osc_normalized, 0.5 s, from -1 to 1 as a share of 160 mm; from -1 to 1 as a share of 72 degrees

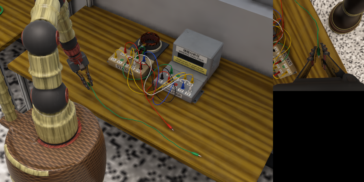R 447 201 119, 10 -26 -96, -88 44 -20, 10. Base. Camera -552 -735 1511, 57 37 -73, 55 -84 1

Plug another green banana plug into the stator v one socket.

[0.473, 0.012, 0.285, -0.294, -0.083, 0.260, 1.00, 0.000, 0.000, 0.000]
